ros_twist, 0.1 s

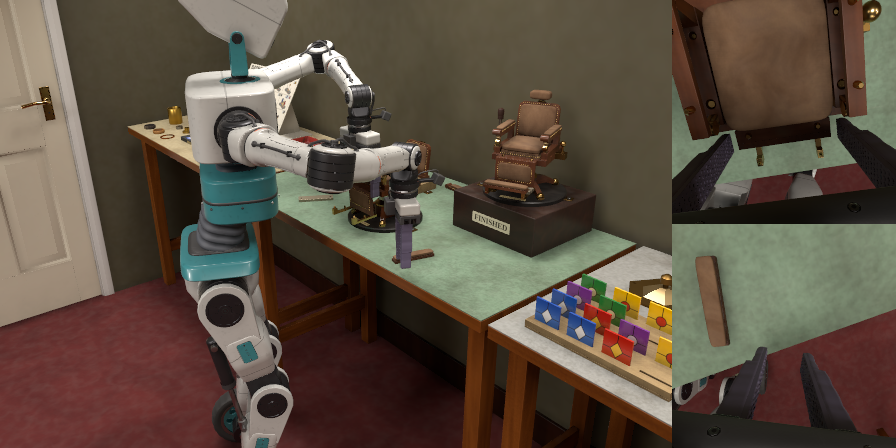R 407 -302 53, 0 0 -100, -8 -100 0, 40. L 383 39 121, 0 0 -100, 40 -92 0, 122. Base. Camera -2 -1633 753, 17 90 -40, 98 -20 -4

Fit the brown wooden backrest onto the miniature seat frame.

right_twist: {linear: {x: 0.000, y: 0.000, z: 0.000}, angular: {x: 0.00, y: 0.00, z: 0.00}}
right_gripper: {position: 0.040}
left_twist: {linear: {x: -0.002, y: -0.002, z: 0.138}, angular: {x: 0.00, y: 0.00, z: 0.00}}
left_gripper: {position: 0.122}
cmd_vel: {linear: {x: 0.000, y: 0.000}, angular: {z: 0.00}}
